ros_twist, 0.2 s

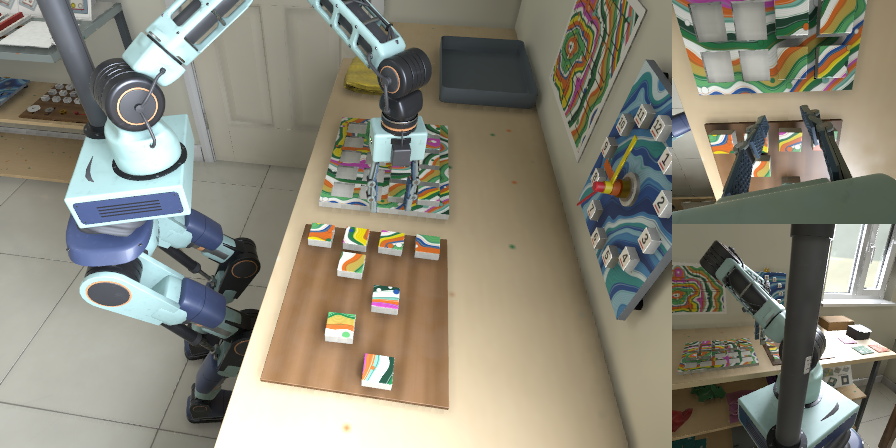R 507 -164 72, 0 1 -100, 99 -11 0, 58. Camera 270 -843 712, 13 70 -70, 98 -18 -1

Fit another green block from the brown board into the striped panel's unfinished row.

twist: {linear: {x: -0.040, y: -0.201, z: -0.038}, angular: {x: -0.01, y: -0.02, z: -0.90}}
gripper: {position: 0.058}
